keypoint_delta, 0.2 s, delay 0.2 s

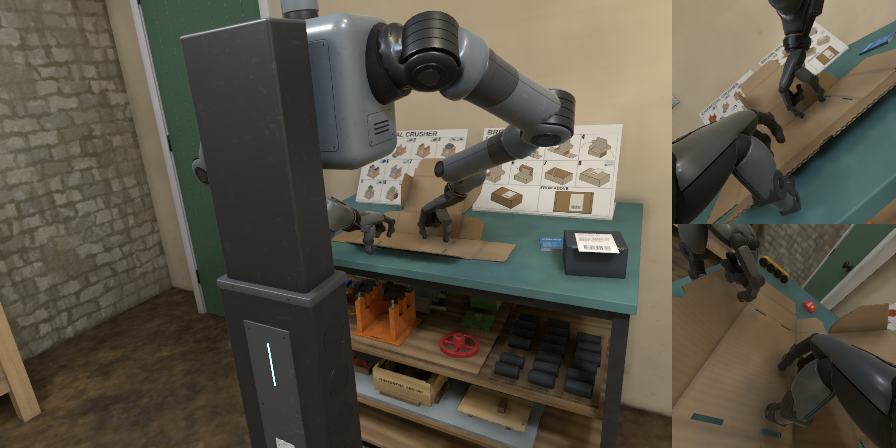R 248 463 1252, 0 100 1, -68 -1 74, 33, tips 17 11 124, 26 78 125, 6 44 75, -13 40 66. L 84 453 1197, 25 92 29, -61 38 -69, 29, tips 17 -15 108, 27 -78 109, 6 -44 75, -13 -40 67. Base. Camera 482, -3 30 95, 99 10 0

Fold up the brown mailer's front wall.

R501519499499499501505501494t499509499i501510500m500500500r500500500 L532470544479503478476518474t500500499i500500500m500500500r500500500 B500500500
